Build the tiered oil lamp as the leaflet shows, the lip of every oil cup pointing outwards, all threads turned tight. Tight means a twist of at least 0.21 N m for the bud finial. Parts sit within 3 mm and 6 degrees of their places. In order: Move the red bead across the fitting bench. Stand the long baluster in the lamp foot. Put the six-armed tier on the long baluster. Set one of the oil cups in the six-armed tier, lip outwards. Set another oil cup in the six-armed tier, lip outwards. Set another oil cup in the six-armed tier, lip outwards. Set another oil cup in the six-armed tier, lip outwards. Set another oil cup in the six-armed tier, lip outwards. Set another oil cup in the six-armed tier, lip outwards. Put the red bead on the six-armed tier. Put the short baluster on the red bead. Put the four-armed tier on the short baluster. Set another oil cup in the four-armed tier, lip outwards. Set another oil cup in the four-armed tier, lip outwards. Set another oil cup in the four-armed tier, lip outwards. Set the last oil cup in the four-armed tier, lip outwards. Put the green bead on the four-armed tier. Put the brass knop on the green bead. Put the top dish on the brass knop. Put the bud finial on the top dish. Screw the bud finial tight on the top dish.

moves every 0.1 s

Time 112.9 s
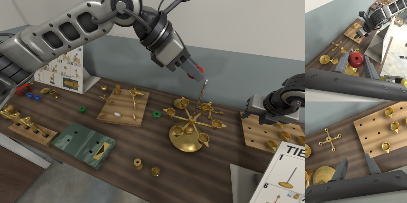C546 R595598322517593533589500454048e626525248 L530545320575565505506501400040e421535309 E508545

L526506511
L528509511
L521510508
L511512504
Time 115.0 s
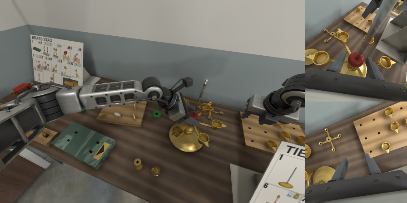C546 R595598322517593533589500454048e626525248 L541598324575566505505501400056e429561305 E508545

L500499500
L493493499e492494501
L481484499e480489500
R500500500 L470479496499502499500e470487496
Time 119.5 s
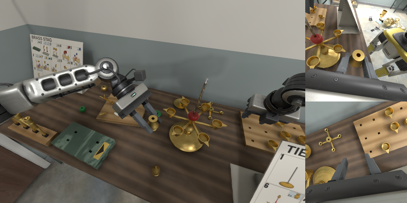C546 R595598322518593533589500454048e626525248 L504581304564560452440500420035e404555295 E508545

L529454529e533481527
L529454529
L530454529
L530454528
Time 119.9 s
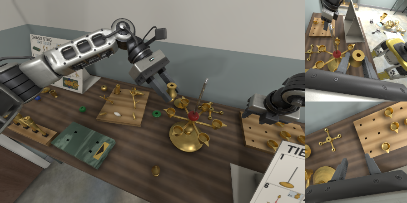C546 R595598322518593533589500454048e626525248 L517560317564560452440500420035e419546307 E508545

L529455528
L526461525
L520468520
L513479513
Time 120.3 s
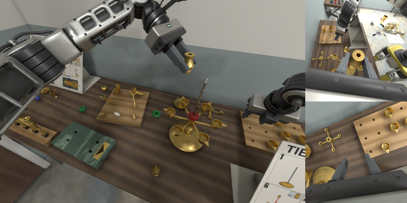C546 R595598322518593533589500454048e626525248 L527545327564560452440500420035e436535312 E508545

hold
L501499501
hold
hold
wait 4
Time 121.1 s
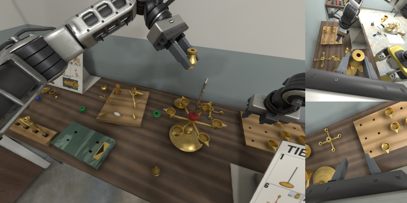C546 R595598322517593533589500454048e626525248 L528544327564560452440500420035e438534312 E508545

L513503494
L525505489
L530507487
L527507489
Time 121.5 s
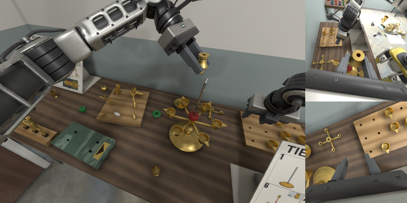C546 R595598322517593533589500454048e626525248 L536546324564560452440500420035e443535313 E508545

L517510493
L507513497
L501518499
L500524499
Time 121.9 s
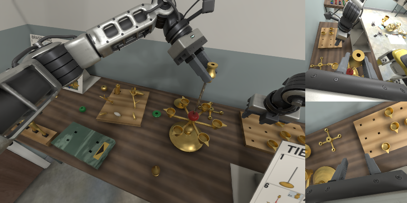C546 R595598322517593533589500454048e626525248 L541552322564560452440500420035e446538313 E508545

L500535500
L500545500
L500550500
L500550499
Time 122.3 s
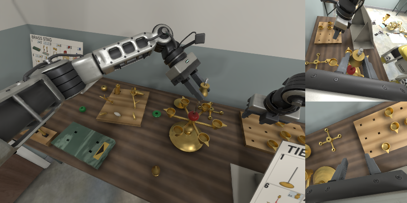C546 R595598322517593533589500454048e626525248 L541570322564560452440500420035e445548311 E508545

L500545499e499519495
L500539500e501516495
L500528500e502512496
L500517500e501507498
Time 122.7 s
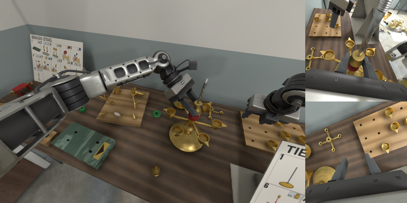C546 R595598322517593533589500454048e626525248 L541588322564560452440500420035e445555309 E508545

L500508500
hold
hold
hold
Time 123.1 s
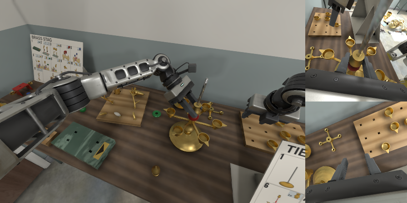C546 R595598322517593533589500454048e626525248 L541589322564560452440500420035e445556309 E508545

R494510517502489499500 L500502500500500500515
R488520535503478499500 L498501501
R483528546504470499500 L488492508
R480530551505466499500 L477481516500499500500
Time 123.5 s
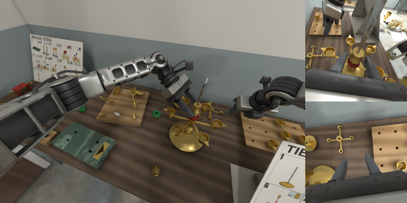C546 R589607337506591541599500486048e622527257 L537587324564560452440500420050e444555309 E508545

R480530551506466500500 L469479517500494500500
R481528548506468501500 L464484515500489501500
R483524541506472501500 L454489514501482501500
R485520534505477501500 L443492513501474501500
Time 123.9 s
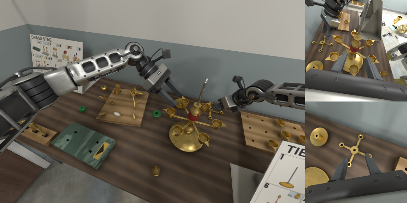C546 R581619356485588546595501530048e614535270 L519580331572561468459501409050e426552307 E508545

R491512521503485500500 L436494511500470501500
R496504509502494500500 L435495511499469501500
L435495511499469501500
L434495512500469501500
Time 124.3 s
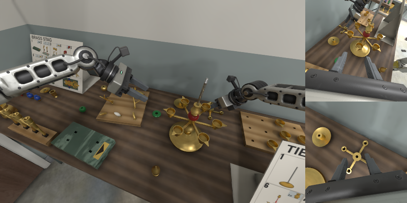C546 R579621360480587546592500539048e610540274 L491578336578562505506500400050e395548290 E508545

L433495512500469502500e455478451
L434495511499469502500e463476451
L442496510499473501500e473480457
L454497508499479501500
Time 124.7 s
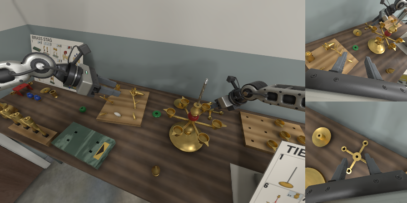C546 R579621360481587546592500539048e610540274 L464576340568564536547500412050e378539269 E508545

R500501500 L472499505499487501500
L490500502
hold
L500500500
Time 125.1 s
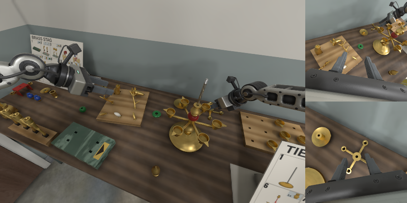C546 R579621360481587546592500539048e610540274 L459576341565564541554500416050e376537264 E508545

hold
R499507502
R498516506
R498521507
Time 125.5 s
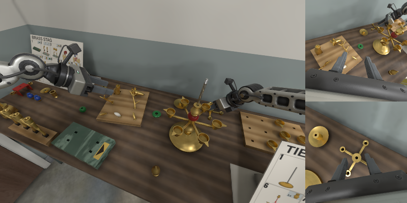C546 R579626362481587546592500539048e608542275 L459576341565564541554500416050e376537264 E508545

R498518506
R499512502
hold
hold
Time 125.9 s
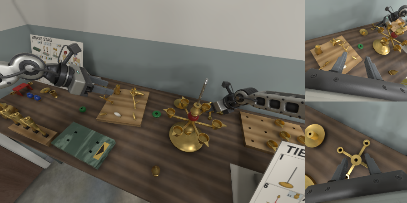C546 R578630363480587546592500539048e606546277 L459576341565564541554500416050e376537264 E508545

R500500500500500500460
R500500501500500500460
R500500500500500500490
R500500500500500500490
R500499500500500500490
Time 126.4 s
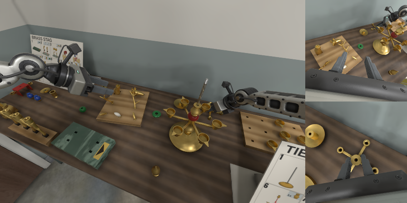C546 R578630363481587546592500539027e606546277 L459576341565564541553500416050e376537264 E508545

R500488500
R500472500e508480496
R502457497e513471492
R504450491
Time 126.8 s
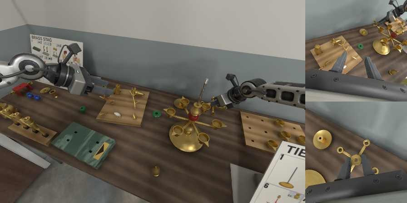C546 R579617361481587546592500539027e609539275 L459576341565564541553500415050e376537264 E508545

R506444486
R507439484
R507435483
R506435482500499500500
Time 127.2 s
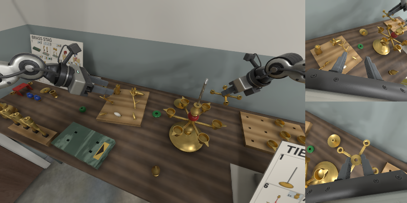C546 R582591354481587546592500539027e618527265 L459576341565564541553500415050e376537264 E508545

R503436480500498500500e512476475
R498436478500497500500e509477477
R490438476500494500500e506480480
R483441474499491500500
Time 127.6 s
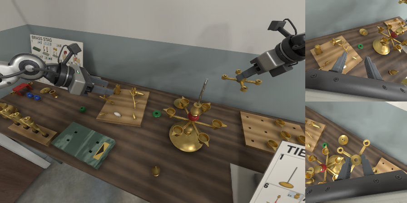C546 R580564344478587545589499545027e622517255 L459576341565564541553500415050e376537264 E508545

R474445472499489501500
R466449470500486501500
R459455468500484500500
R454460467500482500500
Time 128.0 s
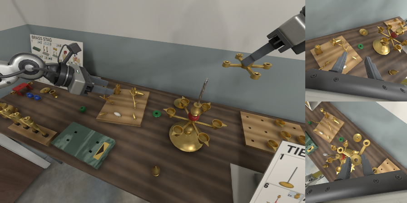C546 R565543331469587539578500563027e622511251 L459576341565564541553500415050e376537264 E508545

R449470467500481500500
R447482467500481500500e492486507
R458502476500485501500e494492507
R477521489500492501500
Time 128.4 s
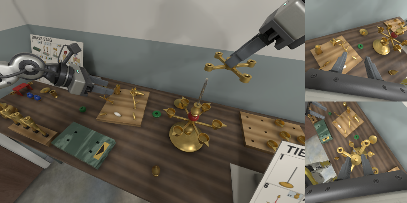C546 R546540319461587531561500579027e619506254 L459576341565564541553500416050e376537264 E508545

R491522497
R498510500
hold
hold
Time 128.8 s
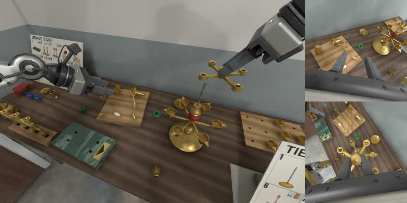C546 R545544319460587530560500580027e619508255 L459576341565564541553500416050e376537264 E508545

R489504508
R480509515
R482512513
R491513506
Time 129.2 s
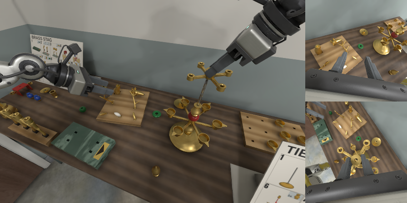C546 R539548324460587530560500580027e616507260 L459576341565564541553500416050e376537264 E508545

R498516501
R500521500
R500532500
R500542500e502513503
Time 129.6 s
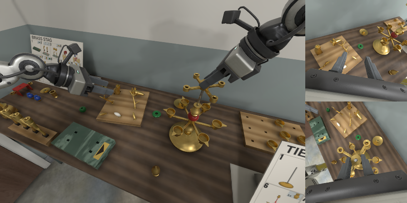C546 R538561324460587530560500580027e616511262 L459576341565564541553500415050e376537264 E508545

R500544500e501513504
R500539500e500512505
R500528499
R500518499
